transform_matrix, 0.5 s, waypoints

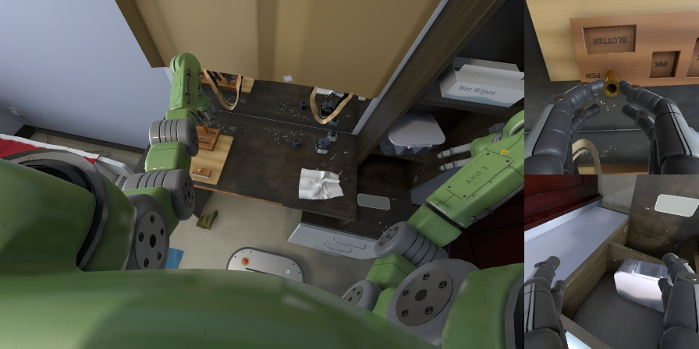R 512 -503 295, 39 -39 -84, -11 88 -46, 126, tips 18 -74 147, 18 74 147, -18 74 147, -18 -74 147. L 633 393 90, 0 0 -100, 7 100 0, 13, tips 18 14 147, 18 -15 148, -18 -23 146, -18 23 147. Base. Camera 96 14 771, 44 10 -89, 22 -98 0
right matrix: -0.915 -0.109 0.389 0.512 -0.269 0.882 -0.387 -0.503 -0.301 -0.459 -0.836 0.295; gripper: 0.126; thumb: 0.018 -0.074 0.147; index: 0.018 0.074 0.147; middle: -0.018 0.074 0.147; ring: -0.018 -0.074 0.147
left matrix: -0.998 0.065 0.001 0.633 0.065 0.998 0.005 0.393 -0.001 0.005 -1.000 0.090; gripper: 0.013; thumb: 0.018 0.014 0.147; index: 0.018 -0.015 0.148; middle: -0.018 -0.023 0.146; ring: -0.018 0.023 0.147
base: 0.000 0.000 0.000

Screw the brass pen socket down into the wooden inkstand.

left matrix: -0.366 0.931 0.003 0.621 0.931 0.366 0.001 0.377 0.000 0.003 -1.000 0.090; gripper: 0.000; thumb: 0.018 0.000 0.141; index: 0.018 0.002 0.141; ring: -0.018 0.024 0.147
